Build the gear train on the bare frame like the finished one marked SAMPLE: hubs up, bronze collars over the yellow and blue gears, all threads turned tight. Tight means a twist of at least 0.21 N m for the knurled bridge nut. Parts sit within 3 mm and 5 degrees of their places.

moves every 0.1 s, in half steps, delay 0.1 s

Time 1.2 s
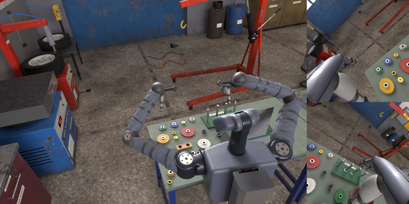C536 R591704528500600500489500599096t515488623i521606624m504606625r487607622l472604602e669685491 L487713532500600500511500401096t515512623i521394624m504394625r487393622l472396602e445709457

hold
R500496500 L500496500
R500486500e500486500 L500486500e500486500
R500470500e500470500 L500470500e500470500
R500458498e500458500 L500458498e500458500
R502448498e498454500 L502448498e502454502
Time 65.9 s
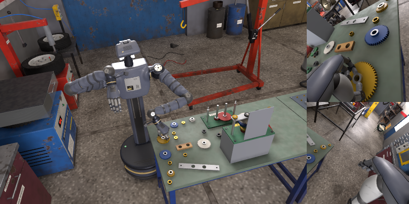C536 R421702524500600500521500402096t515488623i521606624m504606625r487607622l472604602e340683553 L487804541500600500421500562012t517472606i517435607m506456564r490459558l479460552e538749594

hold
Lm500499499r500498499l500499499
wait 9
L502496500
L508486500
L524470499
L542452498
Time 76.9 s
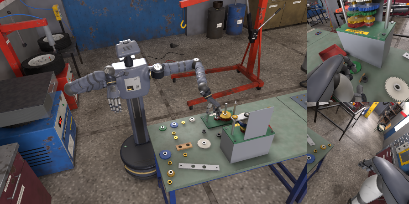C536 R421702524500600500521500402096t515488623i521606624m504606625r487607622l472604602e340683553 L579764550483590460409501541021t517478606i517428608m506457574r490460566l478461559e565712663

L424518421500504500500
L424520423e503524412
L426520423500502500500e497522411
L427518420500504500500
L426524423
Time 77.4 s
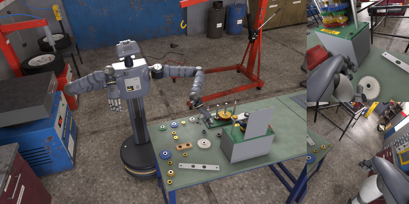C536 R421702524500600500521500402096t515488623i521606624m504606625r487607622l472604602e340683553 L558769529481590460410501544021t517478606i517428608m506457574r490460566l478461559e566720640

L426524423500502500500
L426524423500504500500
L426526425
L426526425500502500500
L426526425500504500500e453518415
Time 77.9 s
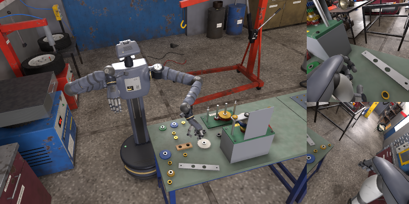C536 R421702524500600500521500402096t515488623i521606624m504606625r487607622l472604602e340683553 L538776508480590461411500546021t517478606i517428608m506457574r490460566l478461559e560728615

L426528425
L426528425
L426532425498502500500
L428532424
L428532424500502498500e419514430
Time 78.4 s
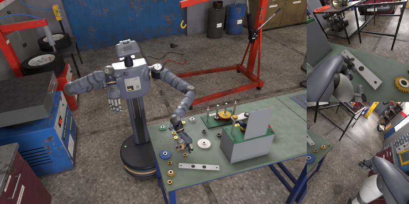C536 R421702524500600500521500402096t515488623i521606624m504606625r487607622l472604602e340683553 L519784487478590462413500549021t517478606i517428608m506457574r490460566l478461559e544734592

L428532424500502498500e412508434
L431534426500502500500
L436538433500502500500
L444538444
L462532463
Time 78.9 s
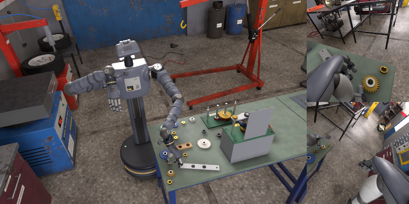C536 R421702523500600500521500402096t515488623i521606624m504606625r487607622l472604602e340683553 L500793467478590463414499551021t517478606i517428608m506457574r490460566l478461559e519737575

L482524479
L496512491
L500504498498500500500
hold
hold
